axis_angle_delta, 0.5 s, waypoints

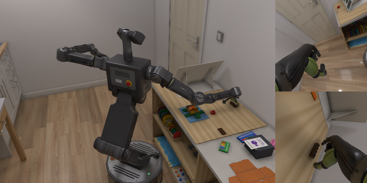R 450 -693 49, 39 -40 -83, 70 71 -1, 52, tips 15 1 124, 15 93 125, 6 43 74, -10 40 66, -21 39 59. L 279 422 232, 1 1 -100, -92 39 -1, 18, tips 17 -24 106, 17 -70 108, 7 -44 74, -10 -40 66, -21 -39 59. Base. Camera -1232 -801 1118, 73 43 -52, 48 -87 -5

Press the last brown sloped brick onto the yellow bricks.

right position: 0.6 0.6 -2.2; gripper: 5.3; thumb: 0.0 0.0 0.0; index: 0.0 0.0 0.0; middle: 0.0 0.0 -0.1; little: 0.0 0.0 -0.1
left position: 0.0 0.0 -0.1; rotation: -0.12 -0.88 0.46 0.4; gripper: 1.7; thumb: 0.0 0.0 0.1; index: 0.0 0.0 0.0; middle: 0.0 0.0 0.0; ring: 0.0 0.0 0.0; little: 0.0 0.0 0.0
base: 0.0 0.0 0.0
